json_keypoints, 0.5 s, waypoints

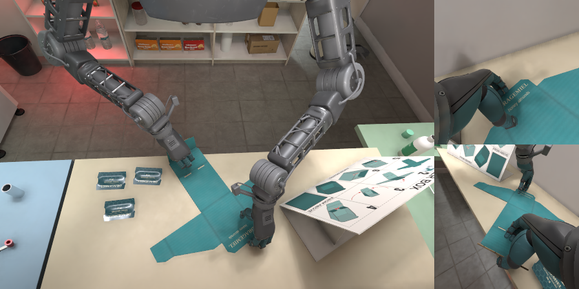R 271 -80 50, -30 9 -95, 82 53 -21, 49, tips 16 17 124, 21 80 125, 4 81 125, -12 81 122. L 537 108 23, -10 -22 -97, -96 -25 16, 60, tips 15 -9 124, 21 -84 126, 4 -84 125, -12 -85 121. Camera 660 -44 745, -51 10 -86, 9 99 7
{"right": {"points": [306.7, -90.7, 163.9, 242.6, -98.2, 57.0, 299.3, -61.7, 42.6], "thumb": [15.6, 16.6, 124.3], "index": [21.0, 80.3, 125.2], "middle": [4.1, 80.7, 125.3], "ring": [-12.2, 81.2, 122.1]}, "left": {"points": [549.5, 134.3, 139.2, 499.1, 98.1, 29.0, 575.6, 117.8, 16.5], "thumb": [14.8, -9.1, 124.0], "index": [21.3, -84.1, 125.7], "middle": [4.0, -84.0, 125.5], "ring": [-12.5, -84.9, 121.4]}}

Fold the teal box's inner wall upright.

{"right": {"points": [309.0, -89.0, 170.2, 240.1, -98.8, 59.7, 327.0, -45.0, 48.6], "thumb": [14.8, -4.1, 124.3], "index": [21.0, 96.4, 125.2], "middle": [4.1, 96.7, 125.3], "ring": [-12.2, 97.2, 122.1]}, "left": {"points": [549.6, 134.8, 137.2, 499.6, 98.7, 27.2, 573.6, 117.6, 14.6], "thumb": [14.8, -8.9, 124.0], "middle": [4.0, -78.5, 125.6], "ring": [-12.5, -84.7, 121.4]}}
